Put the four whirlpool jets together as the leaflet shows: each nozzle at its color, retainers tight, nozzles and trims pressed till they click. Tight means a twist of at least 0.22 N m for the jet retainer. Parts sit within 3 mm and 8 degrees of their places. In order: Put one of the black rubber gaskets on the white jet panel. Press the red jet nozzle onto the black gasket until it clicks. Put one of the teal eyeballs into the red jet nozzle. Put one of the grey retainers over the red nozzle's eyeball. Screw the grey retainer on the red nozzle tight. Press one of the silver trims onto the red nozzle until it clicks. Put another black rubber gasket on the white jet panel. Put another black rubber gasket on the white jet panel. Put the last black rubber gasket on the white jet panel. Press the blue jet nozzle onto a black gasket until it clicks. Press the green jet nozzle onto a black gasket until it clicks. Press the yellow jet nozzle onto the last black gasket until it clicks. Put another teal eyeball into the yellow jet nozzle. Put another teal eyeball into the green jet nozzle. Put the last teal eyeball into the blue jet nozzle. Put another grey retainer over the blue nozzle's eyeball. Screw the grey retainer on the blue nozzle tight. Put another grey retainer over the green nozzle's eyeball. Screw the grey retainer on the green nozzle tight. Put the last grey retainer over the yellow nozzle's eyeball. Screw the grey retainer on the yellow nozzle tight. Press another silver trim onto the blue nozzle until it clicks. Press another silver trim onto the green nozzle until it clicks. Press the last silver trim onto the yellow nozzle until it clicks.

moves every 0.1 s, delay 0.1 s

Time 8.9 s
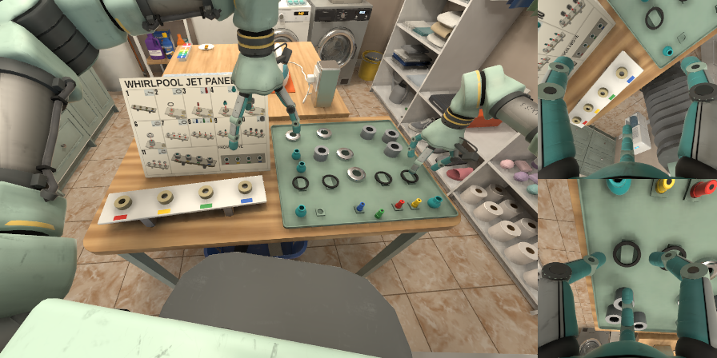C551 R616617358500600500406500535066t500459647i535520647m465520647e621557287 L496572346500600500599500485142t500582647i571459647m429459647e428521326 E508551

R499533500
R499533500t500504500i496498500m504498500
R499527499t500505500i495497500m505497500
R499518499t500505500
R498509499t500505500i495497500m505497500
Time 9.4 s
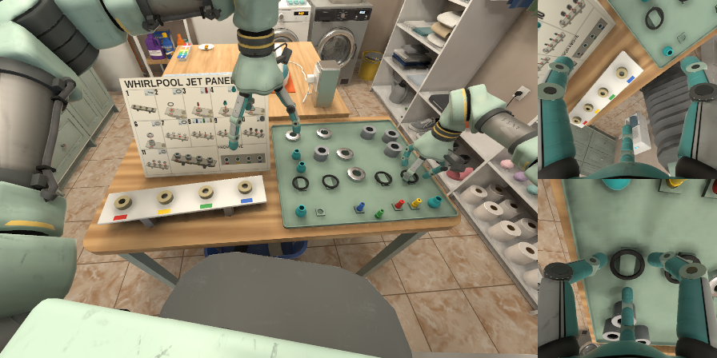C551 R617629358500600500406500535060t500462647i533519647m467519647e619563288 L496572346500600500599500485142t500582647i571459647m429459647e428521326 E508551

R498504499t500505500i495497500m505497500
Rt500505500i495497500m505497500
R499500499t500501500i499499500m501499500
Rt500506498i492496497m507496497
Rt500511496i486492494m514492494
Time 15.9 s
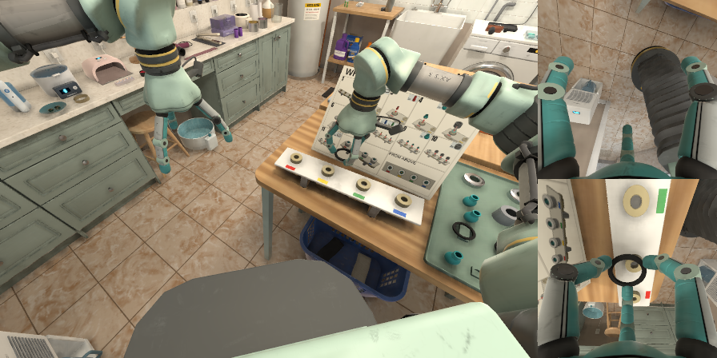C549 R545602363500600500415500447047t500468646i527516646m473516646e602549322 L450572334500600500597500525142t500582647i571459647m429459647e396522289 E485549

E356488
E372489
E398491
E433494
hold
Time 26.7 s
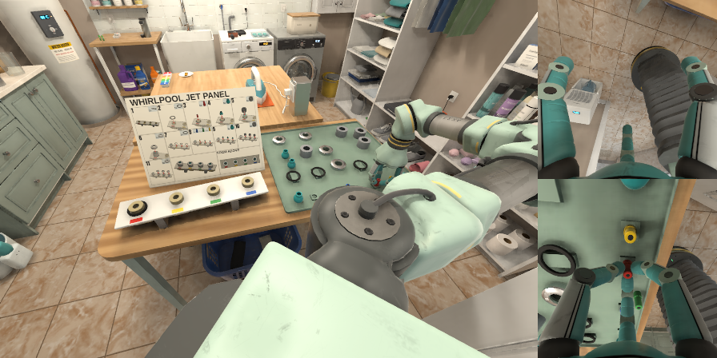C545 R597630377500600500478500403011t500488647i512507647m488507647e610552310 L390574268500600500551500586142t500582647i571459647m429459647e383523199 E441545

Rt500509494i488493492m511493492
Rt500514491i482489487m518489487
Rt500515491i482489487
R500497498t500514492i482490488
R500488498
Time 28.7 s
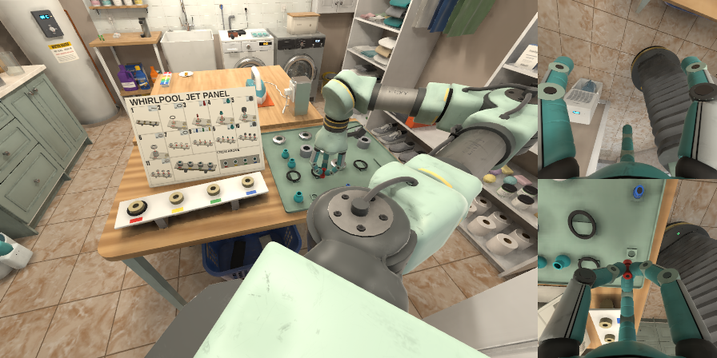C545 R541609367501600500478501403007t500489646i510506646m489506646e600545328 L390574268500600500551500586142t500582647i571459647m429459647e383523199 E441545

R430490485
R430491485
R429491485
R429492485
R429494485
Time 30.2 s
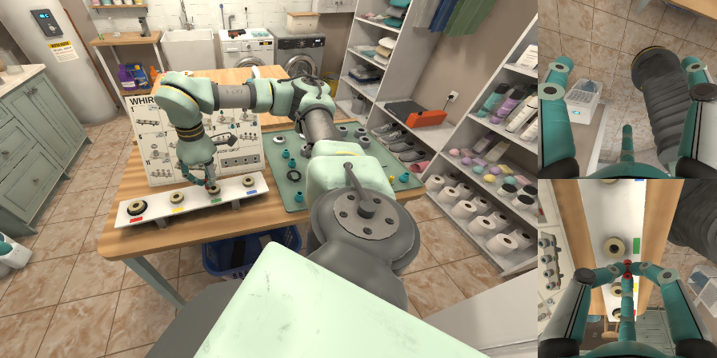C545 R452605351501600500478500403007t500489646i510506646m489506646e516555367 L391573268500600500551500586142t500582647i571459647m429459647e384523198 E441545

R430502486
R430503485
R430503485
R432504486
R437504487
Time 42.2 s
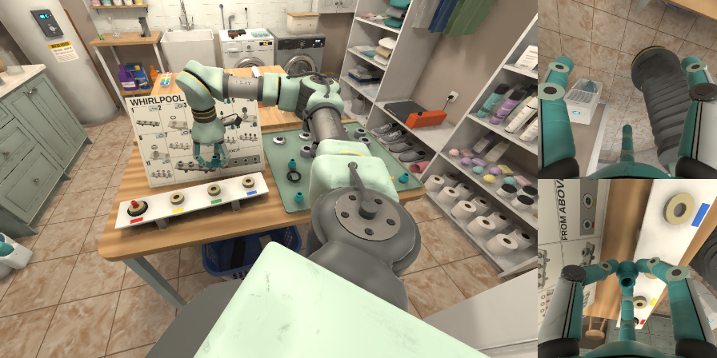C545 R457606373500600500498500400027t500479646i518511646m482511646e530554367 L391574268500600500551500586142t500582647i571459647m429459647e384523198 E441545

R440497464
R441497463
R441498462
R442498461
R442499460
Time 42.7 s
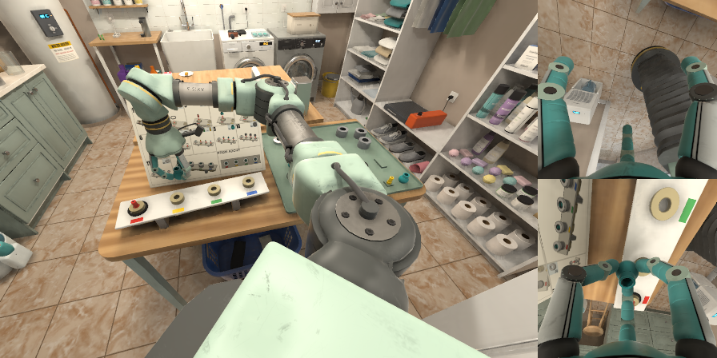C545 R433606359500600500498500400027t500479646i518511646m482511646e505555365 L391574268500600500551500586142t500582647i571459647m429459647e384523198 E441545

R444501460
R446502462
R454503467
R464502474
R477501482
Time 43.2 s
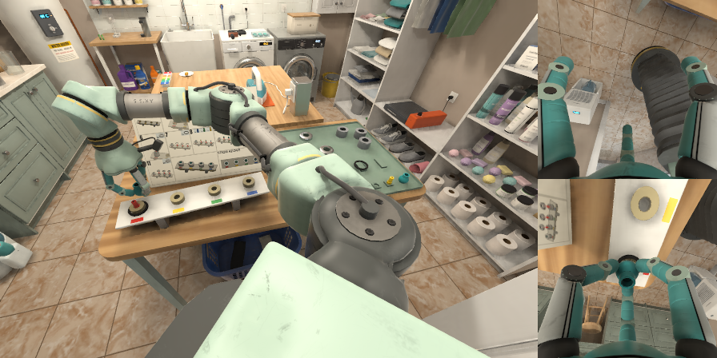C545 R411607345500600500498500400027t500479646i518511646m482511646e482555357 L391574268500600500551500586142t500582647i571459647m429459647e384523198 E441545

R488500490
hold
hold
hold
hold
hold
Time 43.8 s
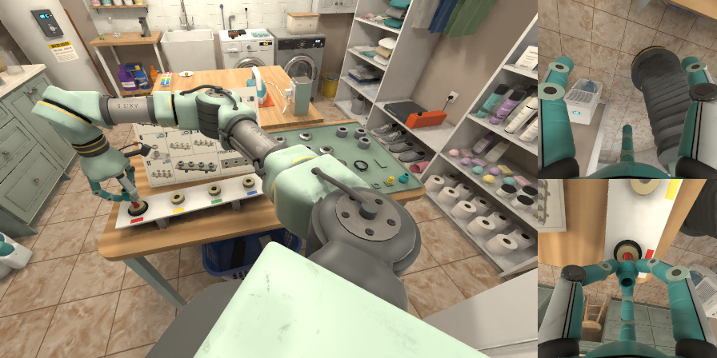C545 R406608342500600500498500400027t500479646i518511646m482511646e476555353 L391574268500600500551500586142t500582647i571459647m429459647e384523198 E441545

hold
Ri487492493m511492494
R502499499
hold
hold
Ri488493494
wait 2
R501499499
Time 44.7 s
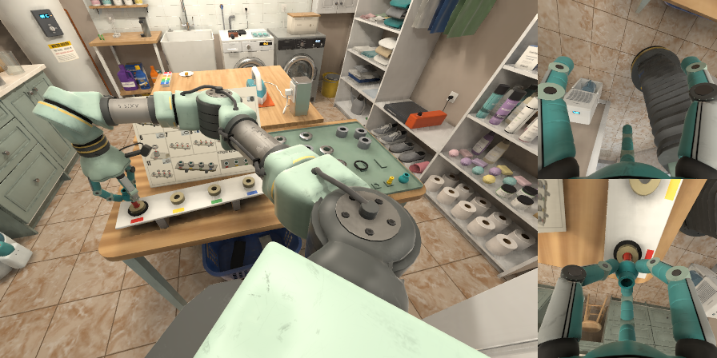C545 R407608342500600500498500400027t500478646i518511646m481510646e476555353 L391574268500600500551500586142t500582647i571459647m429459647e384523198 E441545

R502501498
R502503498
R502505498
R501506499
R501506499i489492494m512494494
R501506499
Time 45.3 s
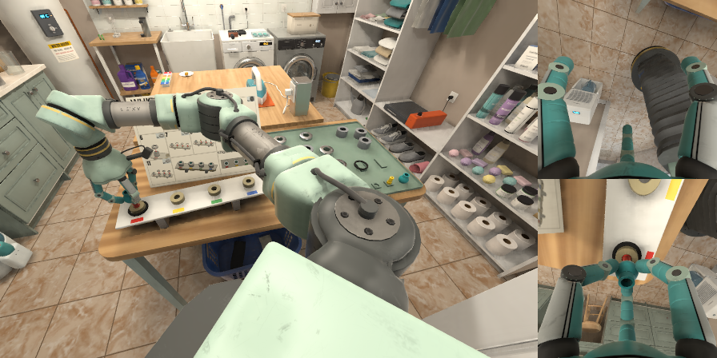C545 R407610341500600500498500400027t500478646i518511646m481510646e476557353 L391574268500600500551500586142t500582647i571459647m429459647e384523198 E441545

R501506499
R501506499
R501506499
R501506499
R501506499
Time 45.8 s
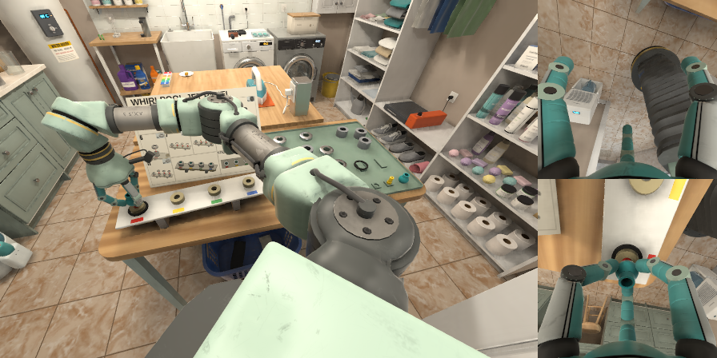C545 R407613341500600500498500400027t500478646i518510646m482511646e476558353 L391574268500600500551500586142t500582647i571459647m429459647e384523198 E441545

R501507499
R501506499t500505498i494496497m506496497
R501505499t500501500i499500500m501500500
Rt500498500i501501500m499501500
Rt500497500i502501500m498501500
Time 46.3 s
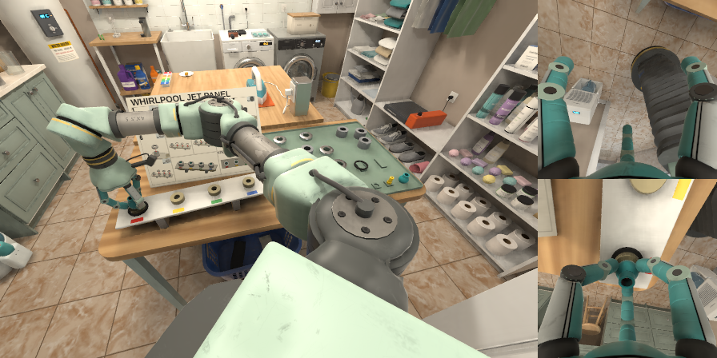C545 R407616342500600500498500400029t500477646i519511646m481511646e477560353 L391574268500600500551500586142t500582647i571459647m429459647e384523198 E441545

Rt500496500i503501500m497502500
Rt500495500i505503500m495502500
Rm496502500
Rm497502500
R501497499t500496500i504502500m496503500
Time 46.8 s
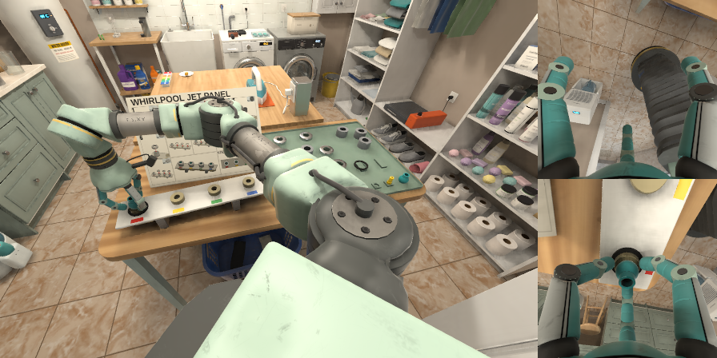C545 R407616342500600500498500400040t500471646i524514646m476514646e477561353 L391574268500600500551500586142t500582647i571459647m429459647e384523198 E441545

R501489499t500489500i510505500m490506500
R502479499500499500500
R508466503
R518460509500498500500i503502500
R534466519500498500500
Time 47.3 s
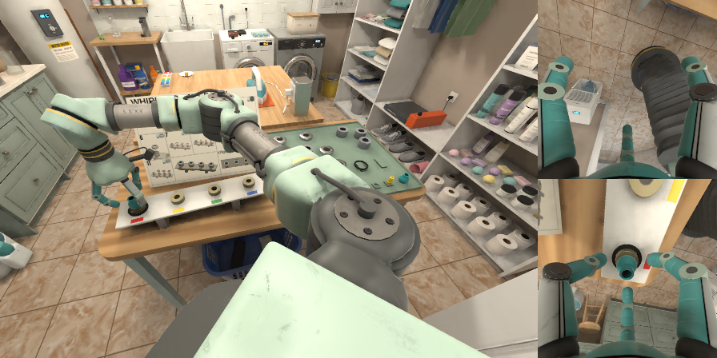C545 R408609342500600500499500400062t500461646i534519646m466520646e477557354 L391574268500600500551500586142t500582647i571459647m429459647e384523198 E441545

R548479527500497500500
R558491532
R561497535500498500500
R562500535500498499500
R562502534500498499500
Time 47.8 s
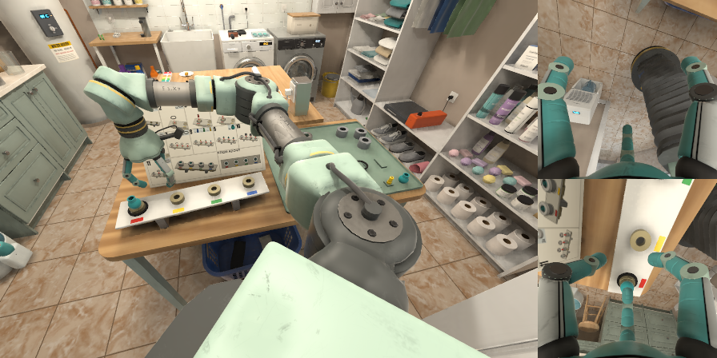C545 R430603355499600500502500400063t500460646i534520646m466520646e500552364 L391574268500600500551500586142t500582647i571459647m429459647e384523198 E441545

R563503533500497499500
R563503533
R563504532500497500500
R563504531
R564505530500498500500
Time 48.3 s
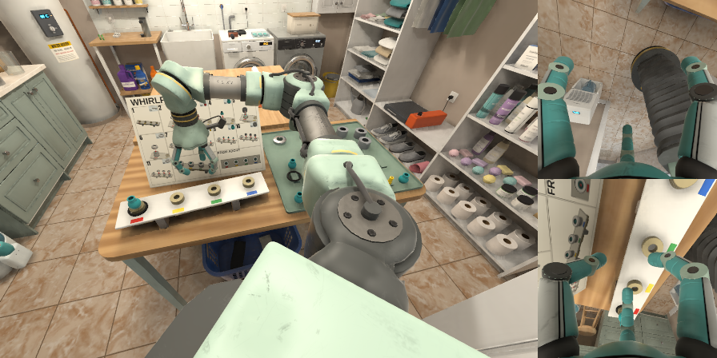C545 R453605368500600500506500400063t500460646i534520646m466520646e521552368 L391574268500600500551500586142t500582647i571459647m429459647e384523198 E441545

R564505530500498499500
R565505529500498499500
R565506528500497499500
R565506527
R565507527500498500500
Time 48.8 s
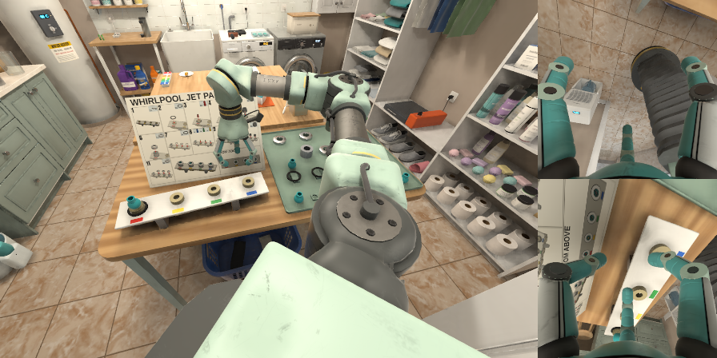C545 R479608380500600500509500400063t500460646i534520646m466520646e545553365 L391574268500600500551500586142t500582647i571459647m429459647e384523198 E441545

R566507526500498500500
R566508526500498500500
R564508528501498500500
R562509531501498500500
R559509536501497500500
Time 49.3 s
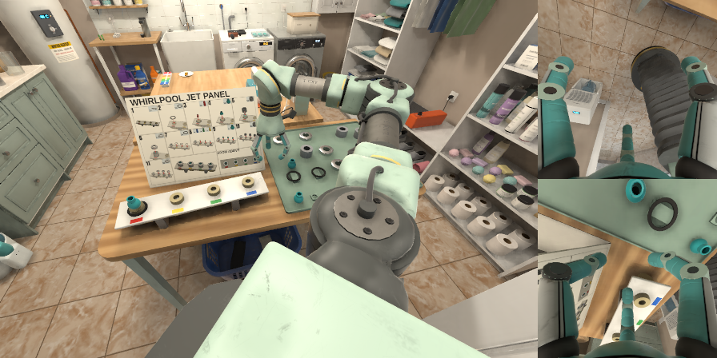C545 R507612393500600500512500401063t500460646i534520646m466520646e568553357 L391574268500600500551500586142t500582647i571459647m429459647e383523198 E441545

R557510540
R554510544500498500500
R552510545500498499500
R550510545501498499500
R546510542501497499500
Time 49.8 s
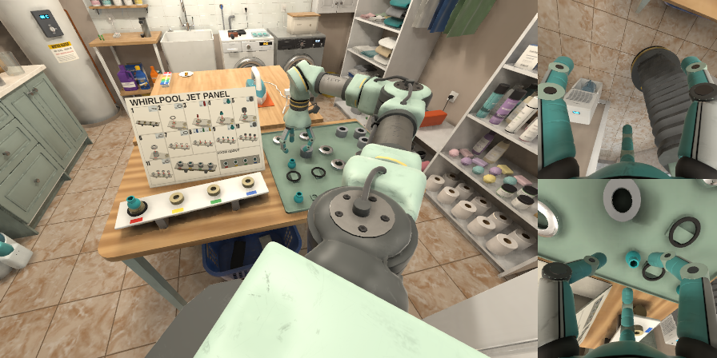C545 R527616409500600499515499401063t500460646i534520646m466520646e572552354 L391574268500600500551500586142t500582647i571459647m429459647e383523198 E441545

R538508534501498500500
R528505524
R517502513
hold
hold
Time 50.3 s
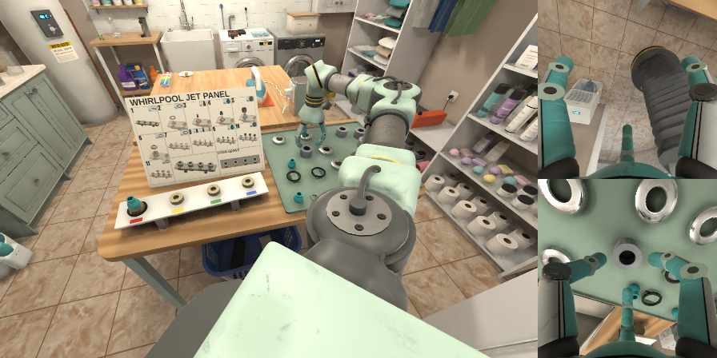C545 R540619421500600499517500401063t500460646i534520646m466520646e569553356 L390574268500600500551500586142t500582647i571459647m429459647e383523198 E441545

hold
hold
R500509499
R500520499
R500528499
R500528499t500503500i497498500m503498500
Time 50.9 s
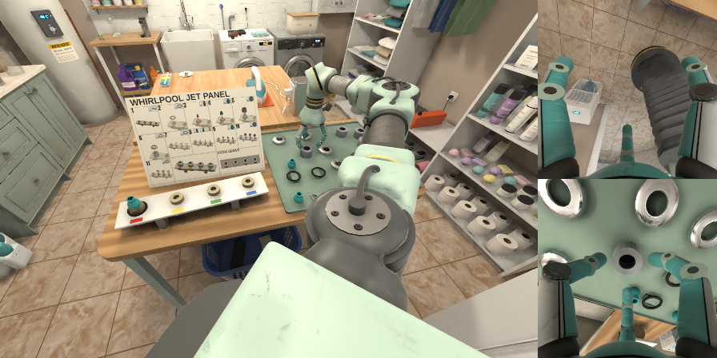C545 R540622421500600500517500401063t500460646i534520646m466520646e568553357 L391574268500600500551500586142t500582647i571459647m429459647e383523198 E441545

R500521499t500504500i496498500
R500514499t500504500m503498500
R501507498t500504500i496498500m504498500
R501504498t500504500i496498500m503498500
Rt500504500i496498500m503498500
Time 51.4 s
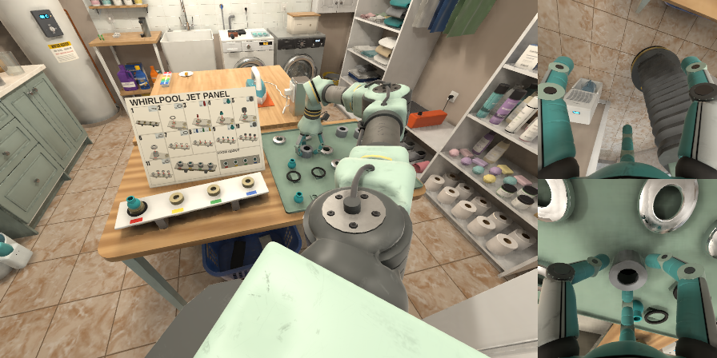C545 R540631421500600500517500401053t500466646i530517646m470518646e566555357 L391574268500600500551500586142t500582647i571459647m429459647e383523198 E441545

Rt500504500i496498500m503498500
Rt500504500i501500500m503498500
Rt500502499i497498499m503498499
Rt500507498i489494497m510494497
Rt500512496i482490493m516490494
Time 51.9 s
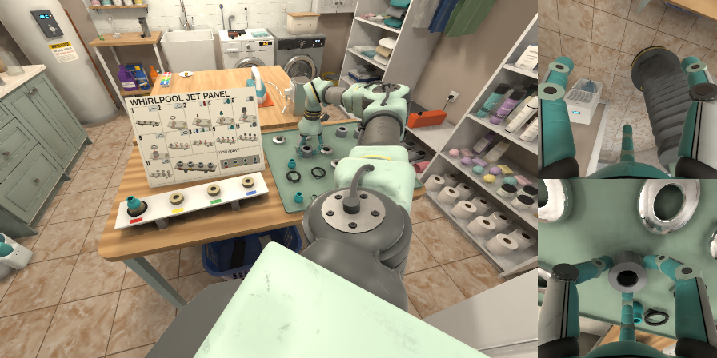C545 R540632421500600500517500401048t500469646i528516646m472516646e566555358 L391574268500600500551500586142t500582647i571459647m429459647e383523198 E441545

R500493499500498500500t500513495i482490492m517490493
R500484498500494500500i483490493
R496472494500487500500
R488462487500478500500
R477460476500470500500
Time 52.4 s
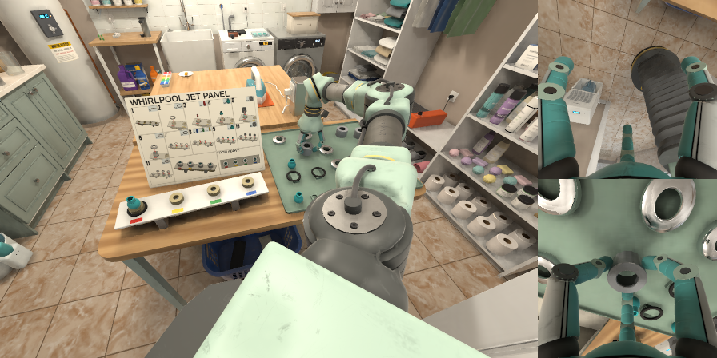C545 R540627421500600500525500403045t500470646i526515646m473515646e567554357 L391574268500600500551500586142t500582647i571459647m429459647e383523198 E441545

R465467465500466500500
R457474457500465500500
R452480452500465500500
R451482451500465500500
R449484452500464500500
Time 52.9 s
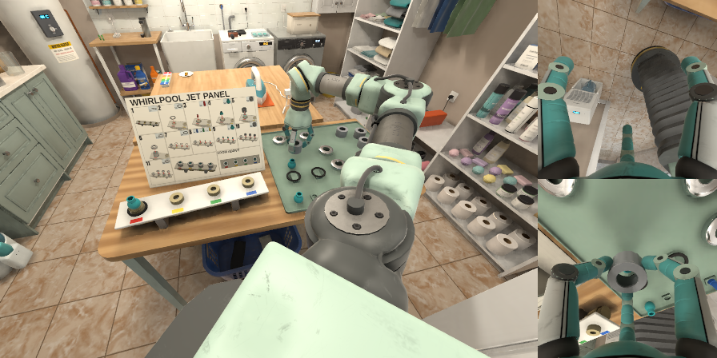C545 R524615406500600500567500425045t500470646i526515646m473515646e572552354 L390574268500600500551500586142t500582647i571459647m429459647e383523198 E441545

R447484455500464500500
R444485459499464500500
R440485464499465500500
R438485468499465500500e458505520 Le500501501
R436486470500465500500e453503521
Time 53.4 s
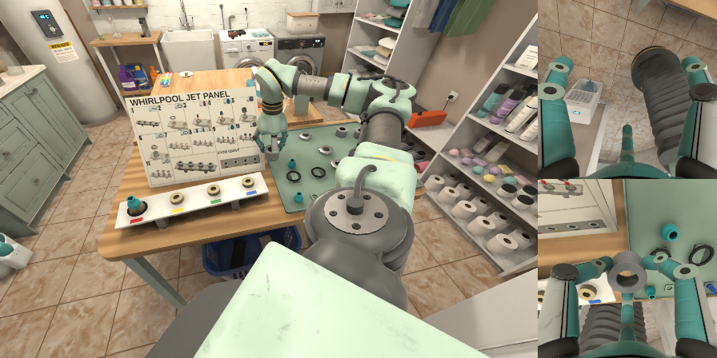C545 R501610390500600500594500467045t500470646i526515646m473515646e566553358 L391574268500600500551500586142t500582647i571459647m429459647e383523198 E441545

R436486472500465501500e449500520
R436488471500465500500e445500517
R436489470500464500500e443499516
R436490469500464500500e440498513
R437491468500464501500e439496509
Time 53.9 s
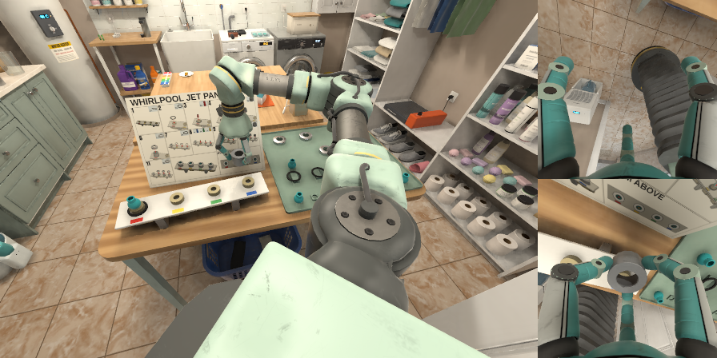C545 R475606379500600500599500517045t500470646i526515646m473515646e546553365 L391574268500600500551500586142t500582647i571459647m429459647e384523198 E441545

R437491467500465501500
R438492466500465501500
R438493465500465500500
R438493465500465500500
R439493464500465500500
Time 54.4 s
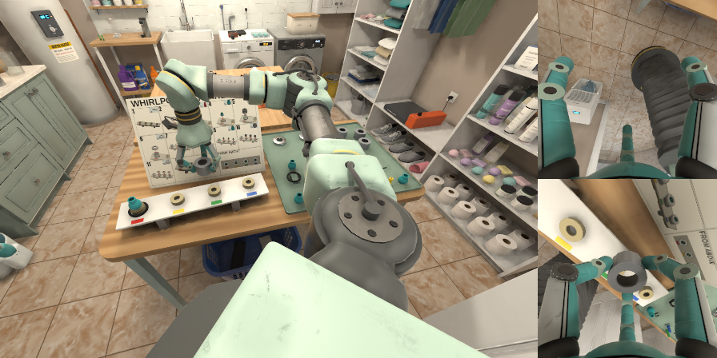C545 R450604366500600500578500562045t500470646i526515646m473515646e522552368 L391575268500600500551500586142t500582647i571459647m429459647e384524198 E441545

R439494464500464501500
R439495463500464501500
R439497462500464501500
R441498463500465501500
R443500464500465501500
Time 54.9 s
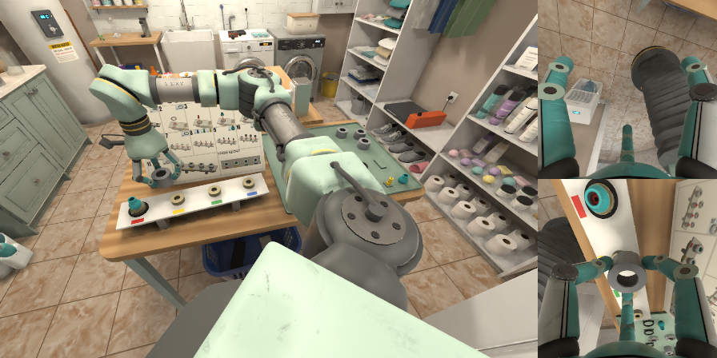C545 R425603352500600500539500592045t500470646i526515646m473515646e497549363 L391575268500600500551500586142t500582647i571459647m429459647e384524198 E441545

R451502469500469501500
R462502475501476500500
R475501483501484500500
hold
hold
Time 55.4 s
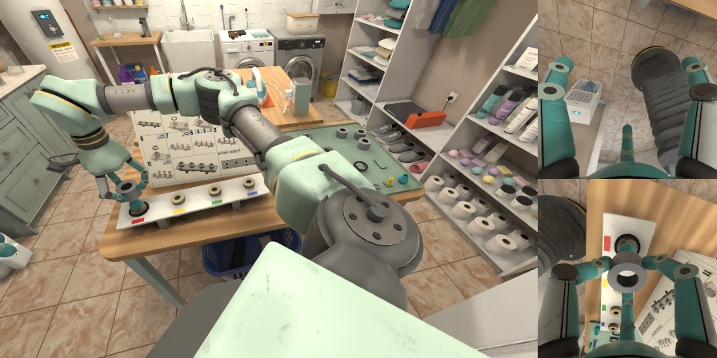C545 R407604342501600500502500600045t500470646i526515646m473515646e477547354 L391575268500600500551500586142t500582647i571459647m429459647e384524198 E441545

R500498498500499501500
hold
hold
R500501499
R500504499
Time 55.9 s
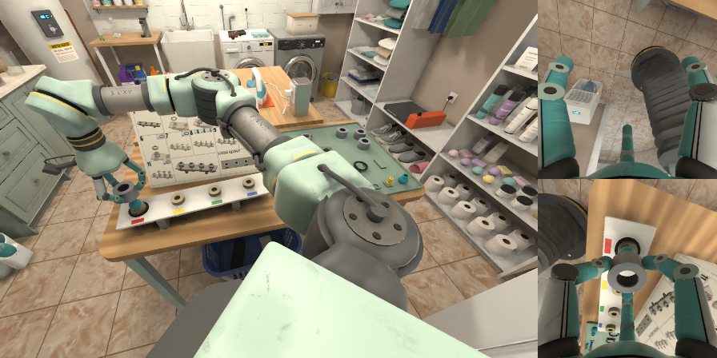C545 R407604341500600500501500600045t500470646i526515646m473515646e477547353 L391575268500600500551500586142t500582647i571459647m429459647e384524198 E441545

R500513499
R500521499
R501526499
R501526499
R501521499
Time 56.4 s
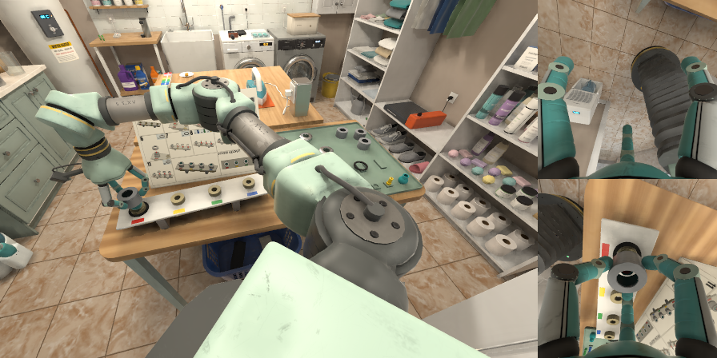C545 R406611342500600500501500600045t500470646i526515646m473515646e476550353 L391575268500600500551500586142t500582647i571459647m429459647e384524198 E441545

R501515499
R501508499
R501504499500504500500
R501501499500522500500t500512496i484492494m516490493e498511498
R501501499500544500500
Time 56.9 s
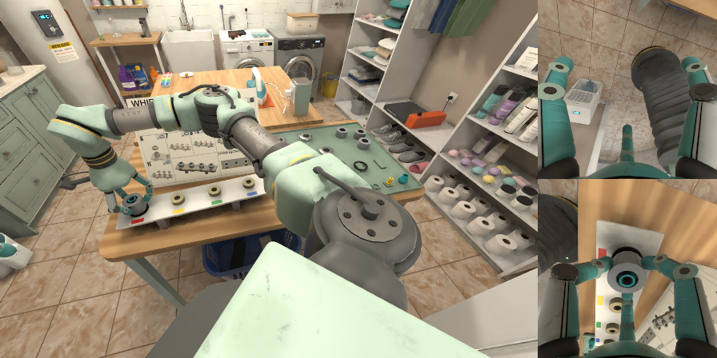C545 R406616342500600500504500600044t500470646i526514646m473515646e476554354 L391575268500600500551500586142t500582647i571459647m429459647e384524198 E441545

R501501499500561500500
R501501499500569500500
R501501499500571500500
R501501498500572500500
R501501498500572500500
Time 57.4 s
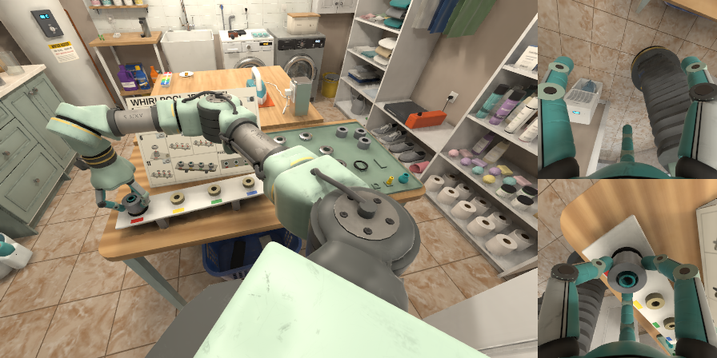C545 R406615342500600500577500564044t500470646i526515646m473515646e476558354 L391574268500600500551500586142t500582647i571459647m429459647e384523199 E441545

R501501498500573500500e497518496
R501501498499573500500
R500501498499572500500
R500501498500572500500
R500501498500572500500e495507496
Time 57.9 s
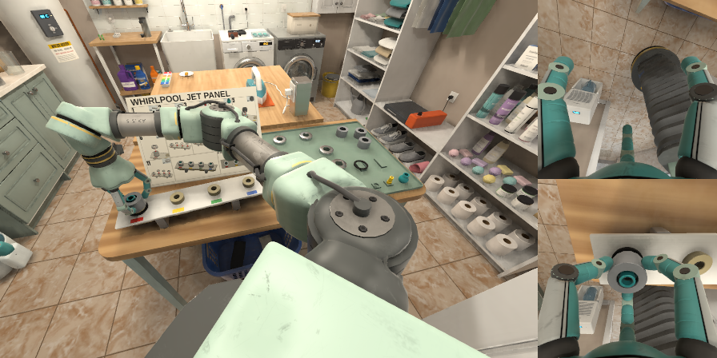C545 R406615342500600500595500469044t500470646i526515646m474516646e476563353 L391574268500600500551500586142t500582647i571459647m429459647e384523198 E441545

R500501498500573500500e496503497
R500501499500572500500e497500498
R500501499500572500500e497500498
R500501499500572500500
R500501499500573500500e498502498
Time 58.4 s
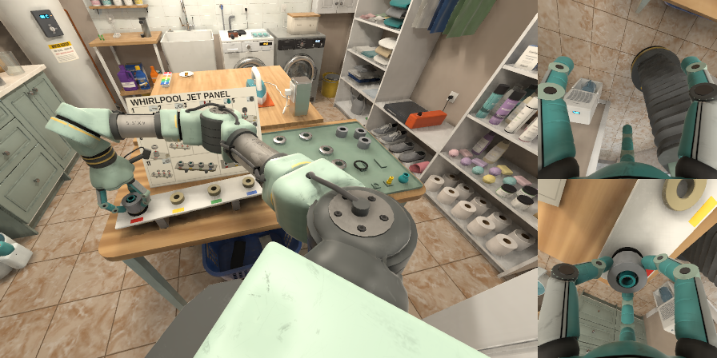C545 R406615342500600500515500401044t500470646i526514646m474516645e475565352 L391574268500600500551500586142t500582647i571459647m429459647e384523199 E441545

R500501499500573500500e498502498
R500501499500573501500i482493493m514489494
R500501499500572501500e499502499
R500501499500572500500e497501498
R500501499500572500500t500509497i487495496m511492496
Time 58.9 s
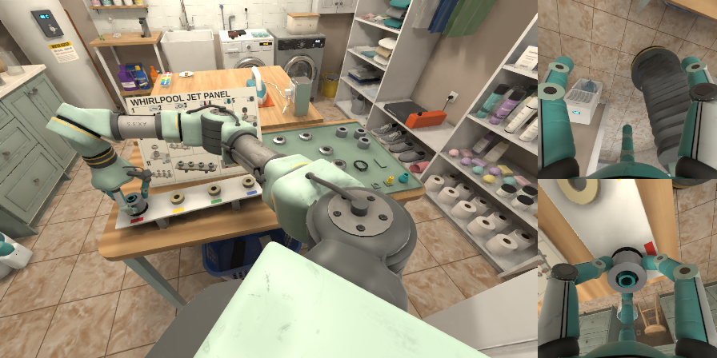C545 R406616342500600500431500428044t500470646i526514645m473515645e476566352 L391574268500600500551500586142t500582647i571459647m429459647e384523199 E441545

R500501499500573500500t500503499i496498499m504498499
R500501500500569500500t500499500i501500500m500501500
R500501500500550500500t500499500i502501500m499502500
R501500499500529500500t500498500i503502500m497502500
R501499499t500498500i502502500
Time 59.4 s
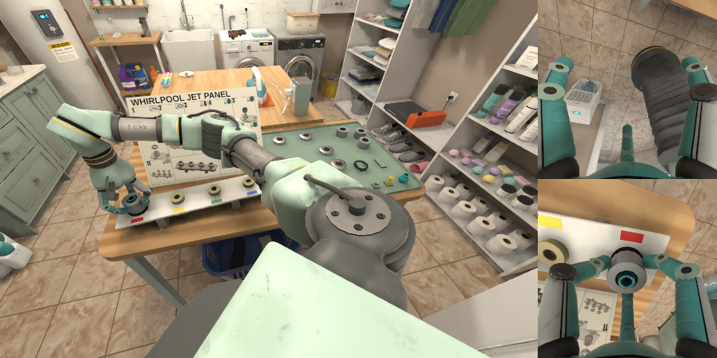C545 R406616342500600500400500508049t500467646i528515646m472516646e475568351 L391574268500600500551500586142t500582647i571459647m429459647e384523198 E441545

Rt500498500
Ri502501500
Rt500498500i502502500m499501500
R501499499500488500500i502502501m498501501
R501499499500466500500
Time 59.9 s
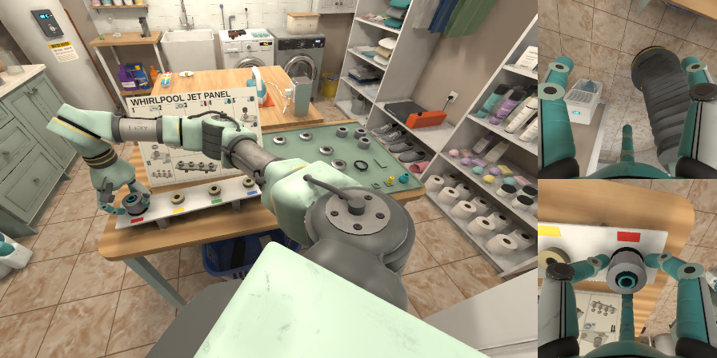C545 R407616342500600500401500514055t500464646i531517646m470518646e476569351 L391574268500600500551500586142t500582647i571459647m429459647e384523198 E441545

R501498499500446500500t500499501
R501498499500434500500
R501498499500430500500
R501499499500428500500
R501499499500428500500
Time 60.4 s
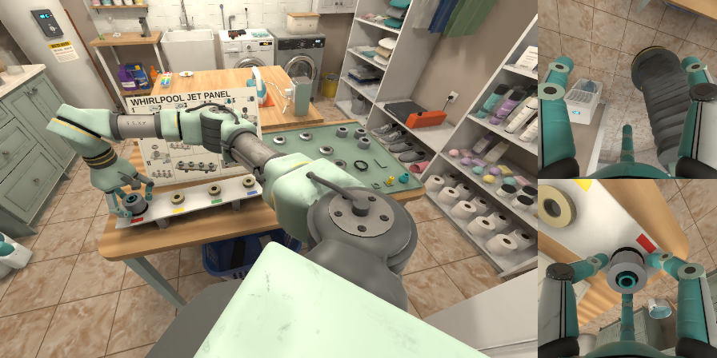C545 R407616342500600500420500441058t500463647i532518647m468518647e476565352 L391574268500600500551500586142t500582647i571459647m429459647e384523198 E441545

R501499499500428500500
R501498499500428501500
R501498499500428500500
R501498499500428500500
R501498499500428500500
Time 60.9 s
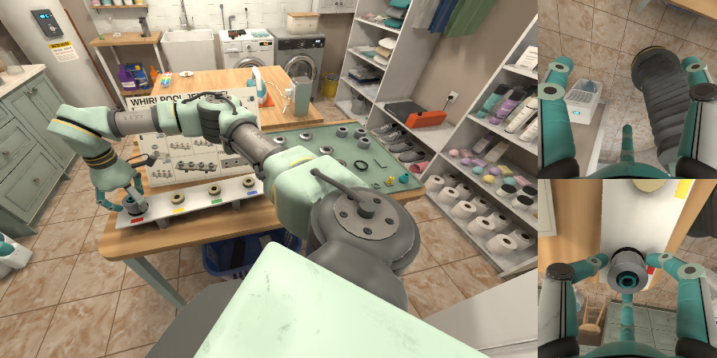C545 R407616342500600500508500400058t500463647i532518647m468518647e476558353 L391574268500600500551500586142t500582647i571459647m429459647e384523198 E441545

R501498499500428500500
R501498499500428500500
R501499499500428500500
R501498499500427500500
R501499499500427500500
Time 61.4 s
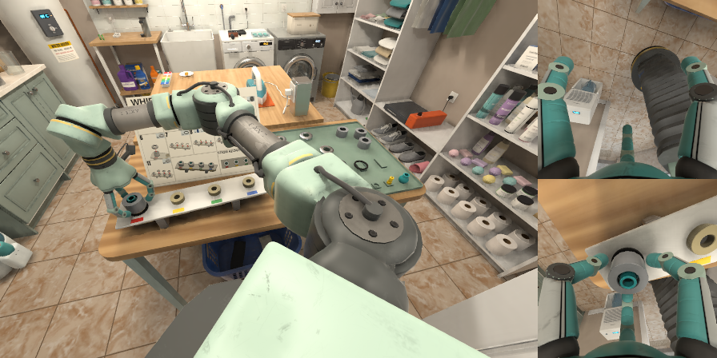C545 R407616342500600500589500454058t500463647i532518647m468518647e476553353 L391574268500600500551500586142t500582647i571459647m429459647e384523198 E441545

R501498499500428500500
R501499499500428500500
R501498499500428500500
R501498499500428500500
R501498499500428500500
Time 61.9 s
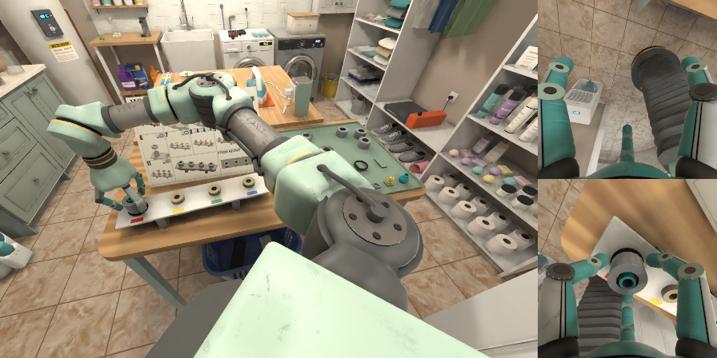C545 R407616342500600500586500551058t500463647i532518647m468518647e476548353 L391574268500600500551500586142t500582647i571459647m429459647e384523198 E441545

R501498499500428500500
R501499499500427500500
R501498499500427500500
R501499499500428500500
R501499499500428500500t500506500i495498500m504498500
